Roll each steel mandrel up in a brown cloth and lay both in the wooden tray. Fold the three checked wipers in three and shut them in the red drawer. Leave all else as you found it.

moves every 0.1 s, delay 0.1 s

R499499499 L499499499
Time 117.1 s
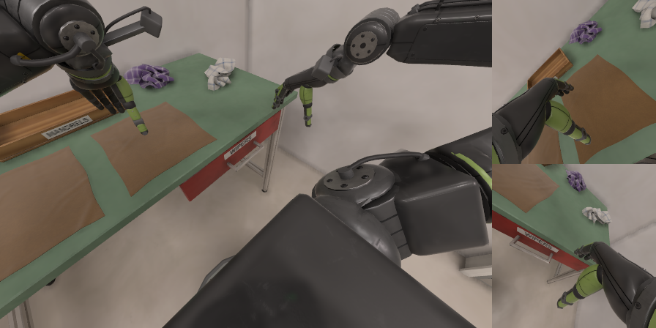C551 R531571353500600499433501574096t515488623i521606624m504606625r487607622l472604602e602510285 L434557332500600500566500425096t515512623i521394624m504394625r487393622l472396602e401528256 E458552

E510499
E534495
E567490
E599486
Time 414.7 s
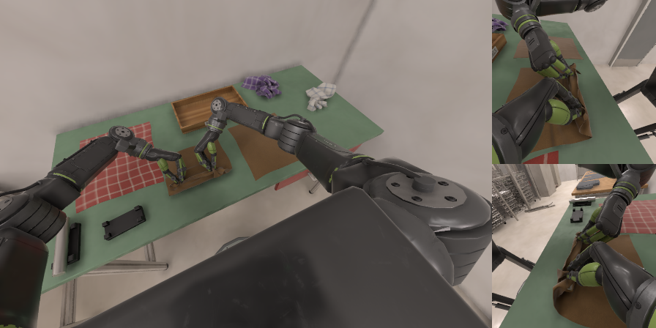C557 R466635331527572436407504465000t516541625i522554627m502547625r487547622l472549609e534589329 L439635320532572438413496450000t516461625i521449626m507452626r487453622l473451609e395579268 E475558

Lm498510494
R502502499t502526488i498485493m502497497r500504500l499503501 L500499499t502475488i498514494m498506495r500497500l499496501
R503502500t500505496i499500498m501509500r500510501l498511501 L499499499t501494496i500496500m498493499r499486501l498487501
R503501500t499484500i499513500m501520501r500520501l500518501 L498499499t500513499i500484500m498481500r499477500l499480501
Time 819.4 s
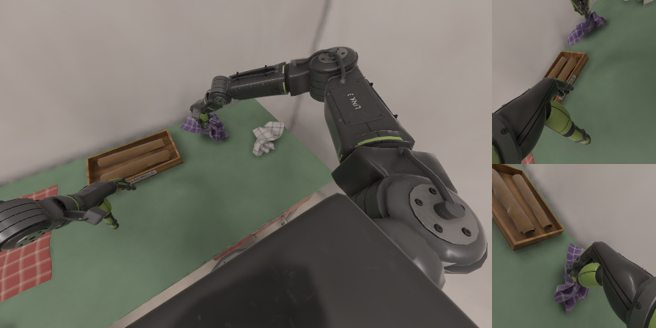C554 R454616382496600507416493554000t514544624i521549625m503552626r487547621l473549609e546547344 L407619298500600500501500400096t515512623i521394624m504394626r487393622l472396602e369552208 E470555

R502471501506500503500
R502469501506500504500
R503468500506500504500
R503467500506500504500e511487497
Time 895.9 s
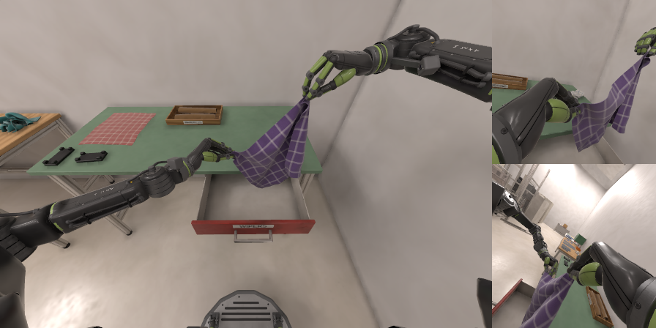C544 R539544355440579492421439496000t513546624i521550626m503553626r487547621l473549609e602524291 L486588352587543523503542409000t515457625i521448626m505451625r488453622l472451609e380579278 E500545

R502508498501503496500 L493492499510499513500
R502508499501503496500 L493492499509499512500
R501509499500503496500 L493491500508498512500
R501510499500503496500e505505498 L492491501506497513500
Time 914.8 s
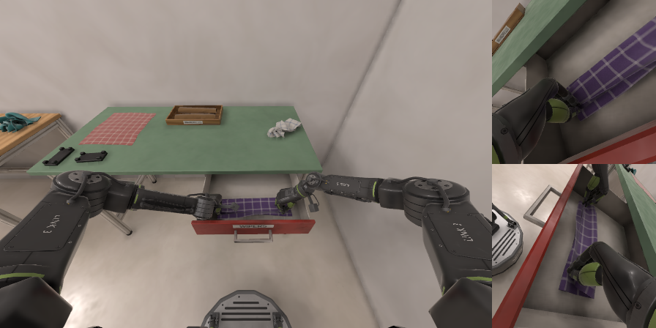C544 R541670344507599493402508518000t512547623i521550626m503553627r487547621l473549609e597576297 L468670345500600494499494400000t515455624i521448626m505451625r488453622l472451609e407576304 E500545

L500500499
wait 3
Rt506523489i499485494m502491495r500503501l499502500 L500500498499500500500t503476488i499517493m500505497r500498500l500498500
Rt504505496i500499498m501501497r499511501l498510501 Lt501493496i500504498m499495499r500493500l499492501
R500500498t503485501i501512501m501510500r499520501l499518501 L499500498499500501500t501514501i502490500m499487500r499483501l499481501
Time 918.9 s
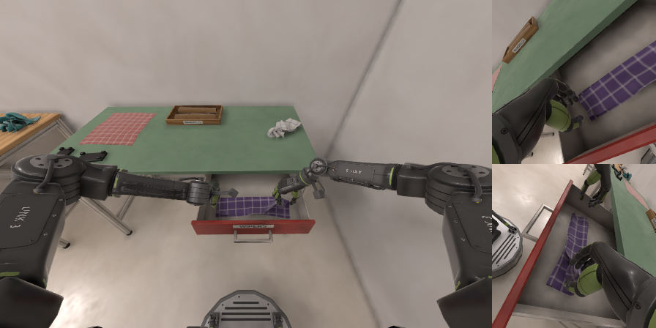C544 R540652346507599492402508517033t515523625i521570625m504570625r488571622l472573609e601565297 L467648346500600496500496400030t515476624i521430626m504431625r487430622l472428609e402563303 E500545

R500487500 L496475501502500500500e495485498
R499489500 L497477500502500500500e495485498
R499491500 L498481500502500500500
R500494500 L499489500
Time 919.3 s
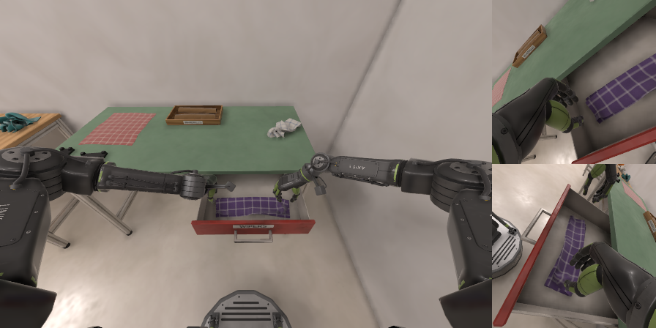C544 R540648346507599492402508517033t515523625i521570625m504570625r488571622l472573609e602562297 L466638347500600500500500400030t515476624i521430626m504431625r487430622l472428609e399557302 E500545

hold
hold
hold
hold
Re501509498
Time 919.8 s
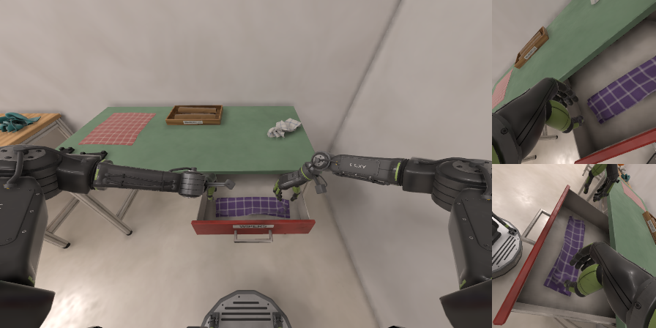C544 R540647346507599492402508518033t515523625i521570625m504570625r488571622l472573609e602561297 L466637347500600500500500400030t515476624i521430626m504431625r487430622l472428609e398556302 E500545

Re503517495
Re504523492
Re502523493
Re501524492
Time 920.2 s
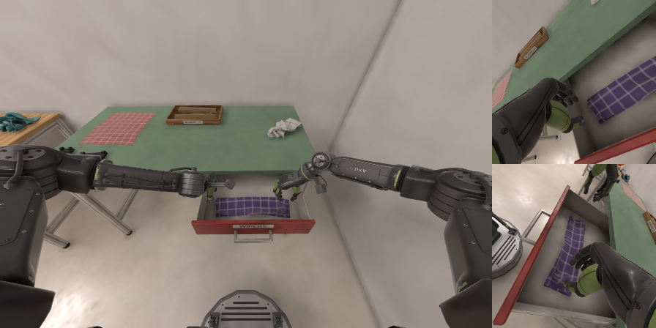C544 R540646346507599492402508518033t515523625i521570625m504570625r488571622l472573609e604567294 L466637347500600500500500400030t515476624i521430626m504431625r487430622l472428609e398556302 E500545

Re500524492 L499499499
Re498523493
Re497523493
Re495523493
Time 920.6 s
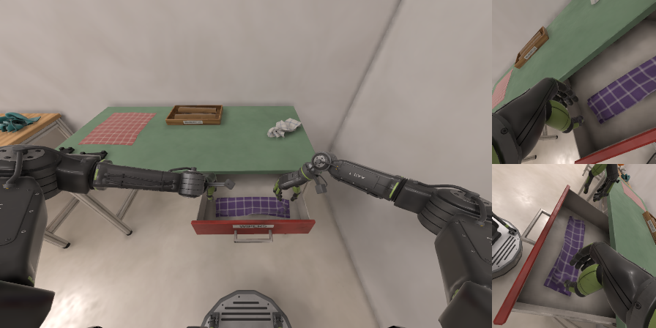C544 R540646346507599492402508518033t515523625i521570626m504570625r488571622l472573609e604577291 L466637347500600500500500400030t515476624i521430626m504431625r487430622l472428609e398556302 E500545

Re494524493
R500499499e492524493 L500499499
Re490525493
Re489523494
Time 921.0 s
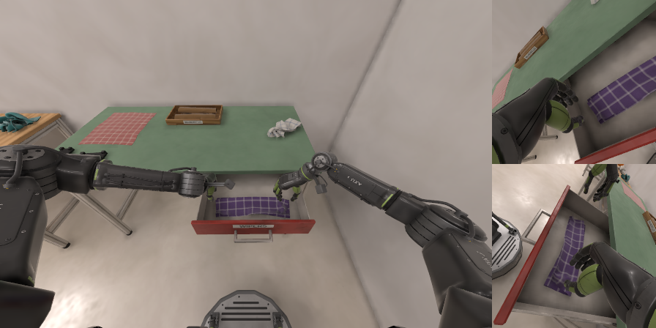C544 R540646346506599492402508518033t515523625i521570626m504570625r488571622l472573609e602587287 L466637347500600500500500400030t515476624i521430626m504431625r487430622l472428609e398556302 E500545

Re487523494
Re485523494
Re483523494
Re481523495
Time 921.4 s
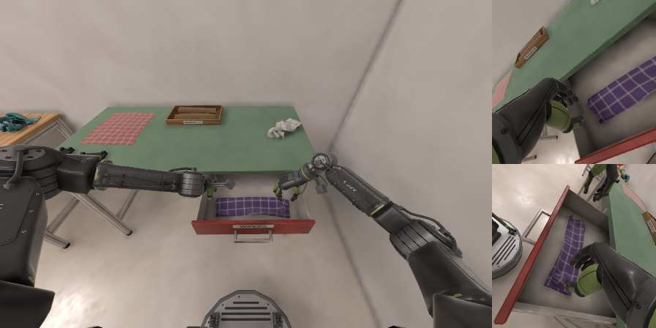C544 R540646346506599492402508518033t515523625i521570625m504570625r488571622l472573609e597598284 L466637347500600500500500400030t515476624i521430626m504431625r487430622l472428609e398556302 E500545

Re479522495
Re477521496
Re475519497
R500496499e478515497 L500497499
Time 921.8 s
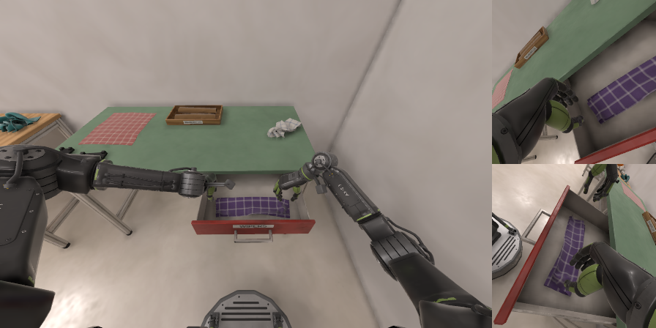C544 R540646346506599492402507518033t515523625i521570625m504570625r488571622l472573609e589607281 L466637347500600500500500400030t515476624i521430626m504431625r487430622l472428609e398556302 E500545

R500486499501503500500e489507498 L500492501501502500500
R500475500502507501500e500501499 L501486502502503500500
R501468502503509501500e504497501 L502483502502503500500
R501467503504509502500e504496502 L502482503502503500500
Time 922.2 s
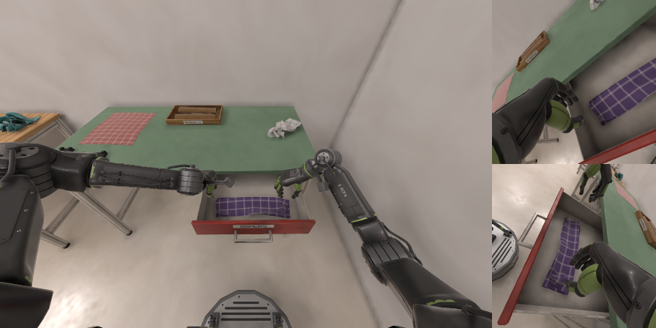C544 R540641347505600493403507523033t515523625i521570626m504570625r488571622l472573609e584611279 L466634348500600501497501400030t515476624i521430626m504431625r487430622l472428609e397554301 E500545

R501467504504510502500e503496503 L502481504502503500500
R501469505503511502500 L501482504502503500500
R501473506503512502500 L502482505502504500500
R502477507504514502500 L502483506502505500500
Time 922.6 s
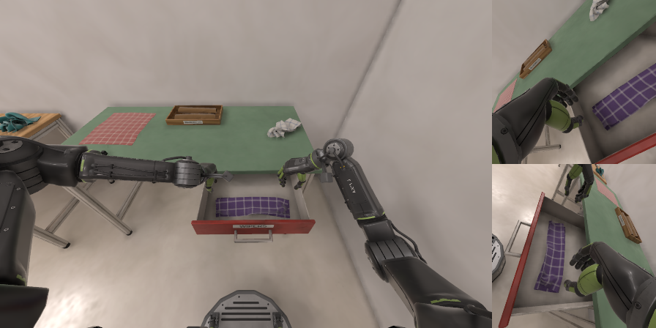C544 R540626349501600499408502540033t515523625i521570625m504570625r488571622l472573609e586610280 L467625350500600504492504400030t515476624i521430626m504431625r487430622l472428609e396550300 E500545

R504480508504516502500 L503484507503506501500
R506482510503517502500 L503485506503507501500
R508483513503517502500 L503484507503507501500e500489499
R509483515504517501500 L502485508502507501500
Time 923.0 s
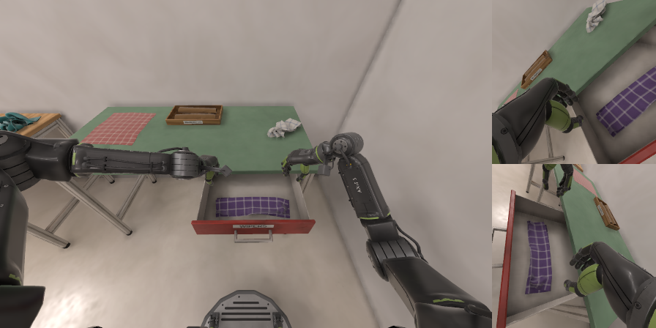C544 R542619353499600503419497558033t515523625i521570625m504570625r488571622l472573609e586610280 L468620353500600508484508402030t515476624i521430626m504431625r487430622l472428609e395547300 E500545

R511484516504517501500 L503486508502507501500
R512486517504517502500e494500505 L503487507503507500500
R513488518503517502500e489502506 L503487508503507500500
R514489518503517501500 L503489508502507501500
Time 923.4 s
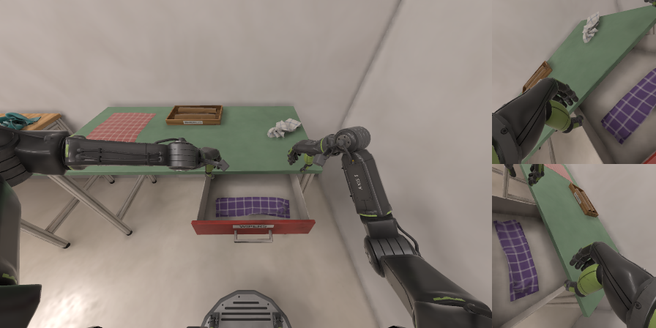C544 R547612362498600510439491579033t515523625i521570625m504570625r488571622l472573609e585609282 L470613357500599512472512405030t515476624i521430626m504431625r487430622l472428609e395543299 E500545

R515491519503516501500 L504490508502506501500
R515493520503515501500 L503491507503506500500
R515494519503514501500e491499507 L503492507502506500500
R514495518503513500500e484501508 L503494507502505501500
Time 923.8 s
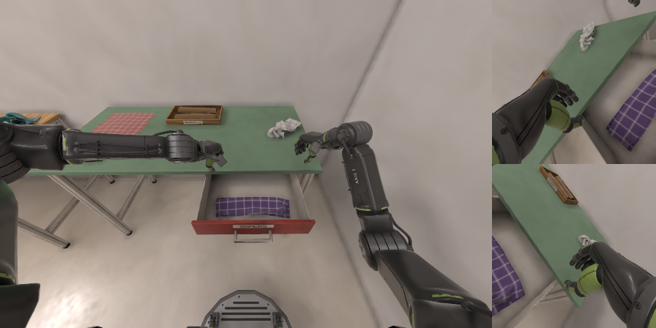C544 R554608371499599514460487591033t515523625i521570626m504570625r488571622l472573609e582608285 L471609361500599515463514408030t515476624i521430626m504431625r487430622l472428609e395541299 E500545

R513497517503511500500e482502508 L503495506502504501500
R511498514502509500500e484501506 L502496505501503500500
R506499507501505500500 L501497502501502500500
hold
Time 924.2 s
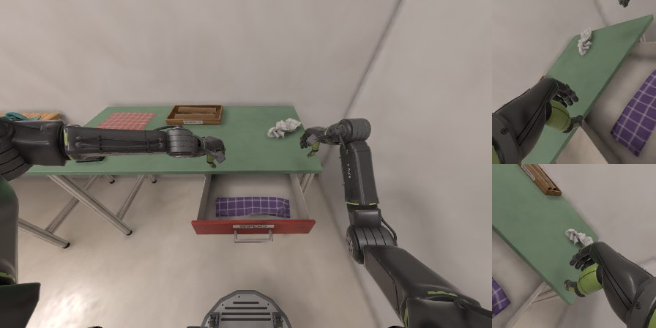C544 R559607378500599517474484595033t515523625i521570625m504570625r488571622l472573609e576608288 L472608364500599517458515411030t515476624i521430626m504431625r487430622l472428609e396540299 E500545

hold
hold
hold
hold
B503500500
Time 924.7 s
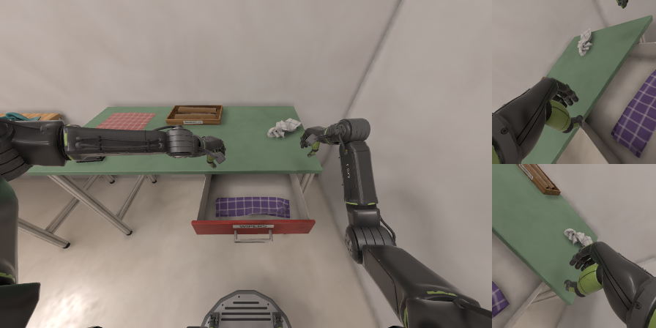C544 R560608378500599517475484595033t515523625i521570626m504570625r488571622l472573609e575608288 L472608364500598518457516411030t515476624i521430626m504431625r487430622l472428609e396540299 E500545

B511499500
B522499500
B532498500
B539498499
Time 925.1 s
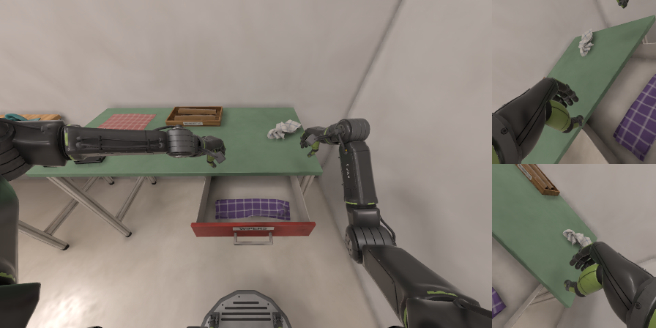C544 R560607380501598518475483595033t515523625i521570626m504570625r488571622l472573609e575608290 L472607365500598518457516411030t515476624i521430626m504431625r487430622l472428609e397540302 E500545

B545497499
B549497500
B551497500
R500498497 B550497499
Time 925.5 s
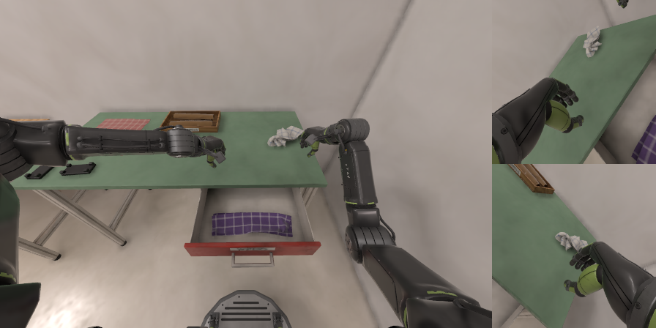C544 R560608379501599517474484595033t515523625i521570626m504570625r488571622l472573609e575608291 L472608365500598518457516411030t515476624i521430626m504431625r487430622l472428609e397540302 E500545

B547498499
B542498500
B535498500
B527498500
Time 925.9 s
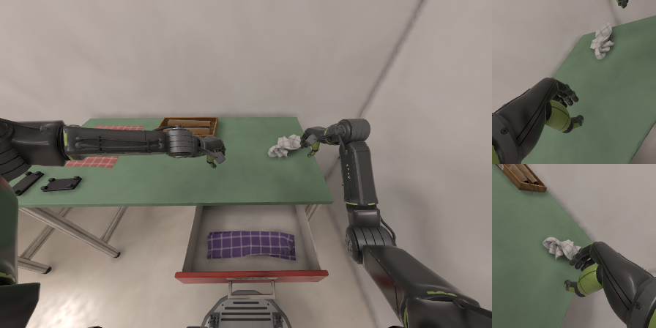C545 R560608378500599517475484595033t515523625i521570626m504570625r488571622l472573609e575608287 L472608364500598517457516411030t515476624i521430626m504431625r487430622l472428609e396540298 E500545

B517499500
L500498497
hold
hold
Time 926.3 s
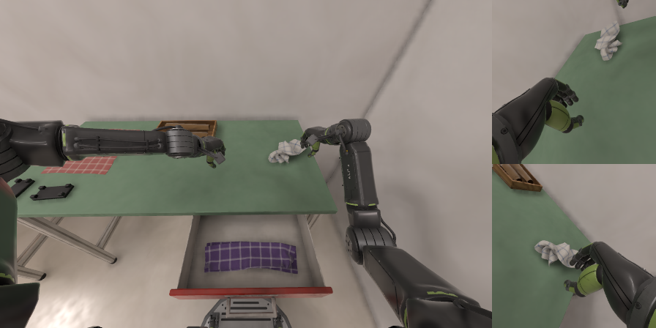C545 R559608377500599517474484595033t515523625i521570626m504570625r488571622l472573609e575609286 L472608363500598517457516411030t515476624i521430626m504431625r487430622l472428609e396540297 E500545

hold
hold
hold
hold
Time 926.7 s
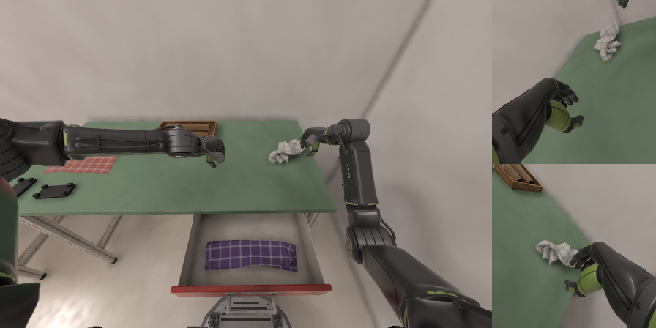C544 R560608379501599517474484595033t515523625i521570626m504570625r488571622l472573609e575608288 L472607364500598518457516411030t515476624i521430626m504431625r487430622l472428609e396540300 E500545

hold
hold
hold
R499501500501497499500t500502500i500499500r500497500l500497500
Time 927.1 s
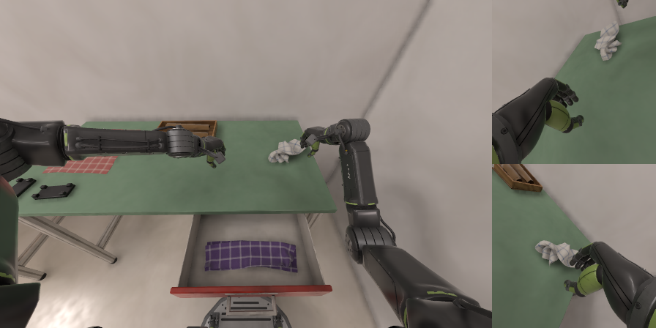C544 R560608378500599517474484595033t515523625i521570625m504570625r488571622l472573609e575608288 L472608364500598518457516411030t515476624i521430626m504431625r487430622l472428609e396540299 E500545

R498503502502493497500t500507499i500497500m500499500
R498504502502491497500t500503500m500497500
R498504501502490497500t500507498i500496499
R497504501502489496500t500499500i500499500
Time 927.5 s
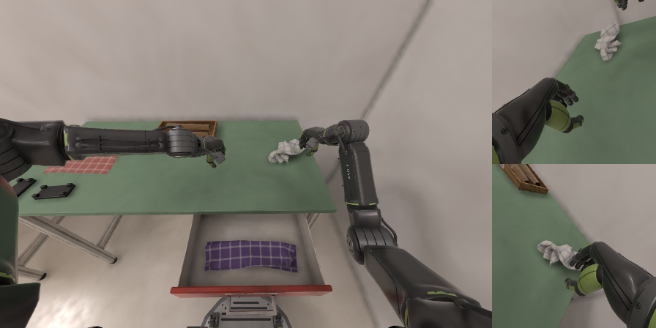C544 R559609379502598519466483592026t515527624i521568626m504569625r488568622l472570609e576608288 L472608364500598518457516411030t515476624i521430626m504431625r487430622l472428609e396540299 E500545

R497504502502488496500
R497505503503488496500
R497505502503488496500
R496506502503487495500
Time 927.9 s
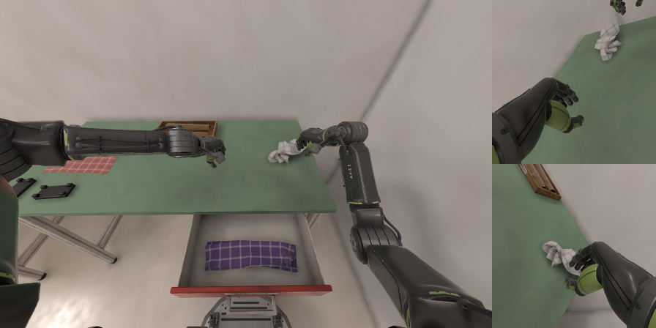C544 R558611381504597522451482586025t515527624i521567625m504567625r488568622l472570609e578608288 L472608364500598518457516411030t515476624i521430626m504431625r487430622l472428609e396540299 E500545

R496505503503487495500
R497506503503486495500
R497505503503486495500
R496506503503486495500
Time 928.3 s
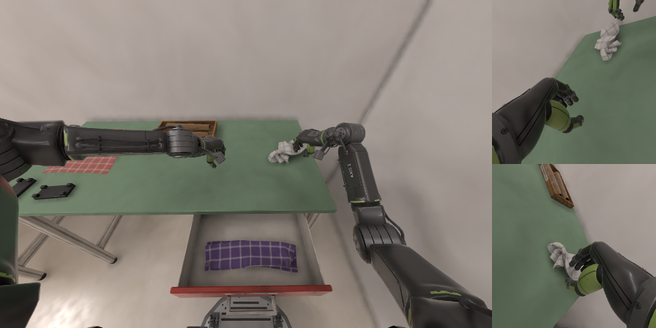C544 R556614382506596527434484574026t515527624i521567625m504567625r488568622l472570609e580606288 L472608364500598518457516411030t515476624i521430626m504431625r487430622l472428609e396540299 E500545

R496506503503486495500
R497506503503485495500
R497506503503485495500
R496507502503485495500
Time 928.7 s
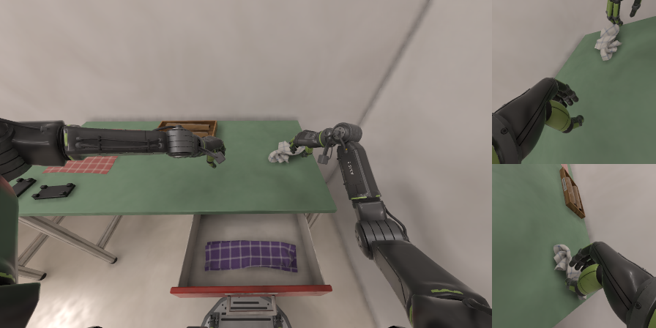C544 R555617384507594533419487557026t515527624i521567625m504567625r488568622l472570609e581604290 L472608364500598518457516411030t515476624i521430626m504431625r487430622l472428609e396540299 E500545

R496507502503486495500
R497506503503486495500
R496506503503486495500
R496505503503486495500
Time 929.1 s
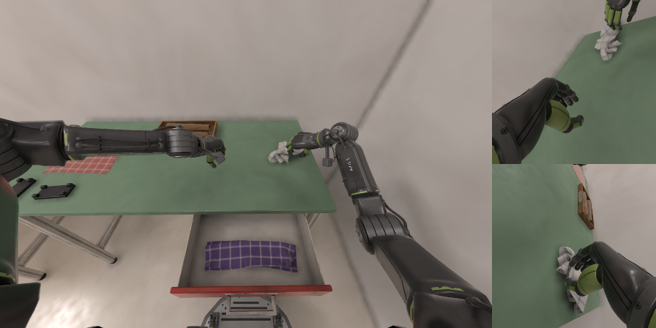C544 R553621386507592539407492537026t515527624i521567625m504567625r488568622l472570609e581601292 L472608364500598518457516411030t515476624i521430626m504431625r487430622l472428609e396540299 E500545

R497505502503486495500
R497505502503487496500
R497506502503488496500
R497506502502488496500
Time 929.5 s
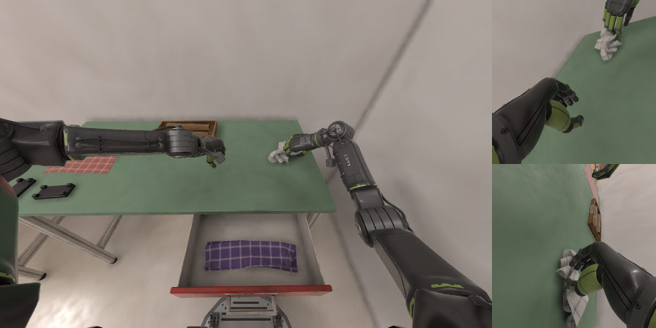C544 R552624388505590544401498514026t515527624i521567625m504567625r488568622l472570609e580598295 L472608364500598518457516411030t515476624i521430626m504431625r487430622l472428609e396540299 E500545

R498504502502488496500
R498504502502489496500
R497504502502490496500
R497503501502491497500
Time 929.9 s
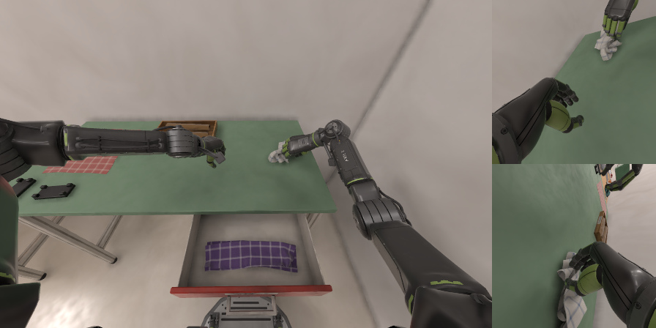C544 R551627390502588548400504496026t515527624i521567625m504567625r488568622l472570609e578594298 L472608364500598518457516411030t515476624i521430626m504431625r487430622l472428609e396540299 E500545

R498502501502492497500
hold
R500499499
hold
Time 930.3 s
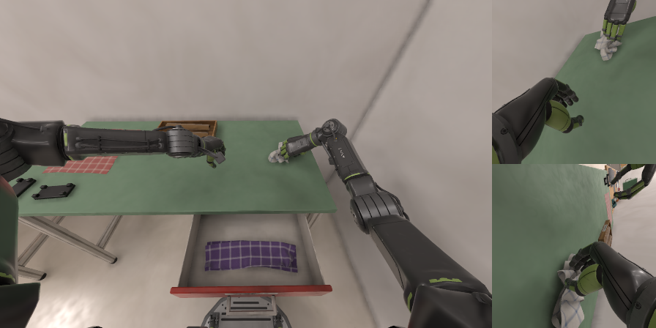C544 R550628391500587550401509485026t515527624i521567625m504567625r488568622l472570609e577592300 L472608364500598518457516411030t515476624i521430626m504431625r487430622l472428609e396540299 E500545

hold
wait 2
R500503499
R500507499
R500510500
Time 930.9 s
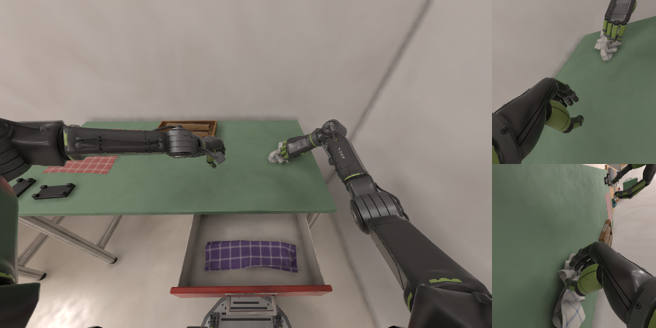C544 R550629391500587550401509485026t515527624i521567625m504567625r488568622l472570609e577592300 L472608364500598518457516411030t515476624i521430626m504431625r487430622l472428609e396540299 E500545

R500510500
R500509501
R500509502
R500508504
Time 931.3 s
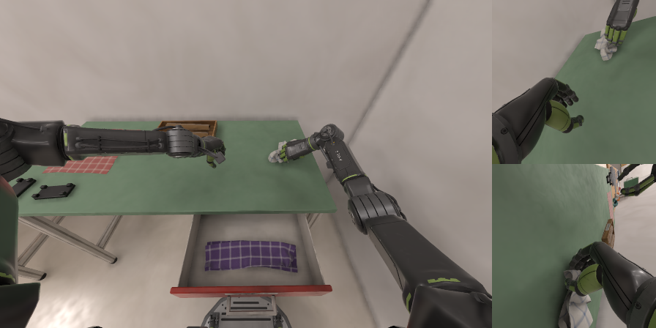C544 R550634392500587550401509485026t515527624i521567625m504567625r488568622l472570609e576592300 L472608364500598518457516411030t515476624i521430626m504431625r487430622l472428609e396540299 E500545

R500507505
R500505506
R499503505
R499501502
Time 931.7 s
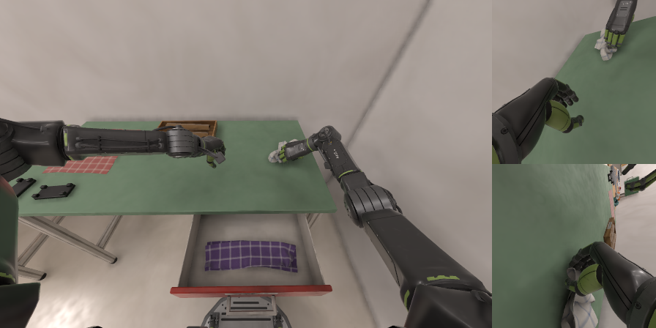C544 R550638395500587550401508485026t515527624i521567625m504567625r488568622l472570609e573589303 L472608364500598518457516411030t515476624i521430626m504431625r487430622l472428609e396540299 E500545

hold
hold
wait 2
R501498498
hold
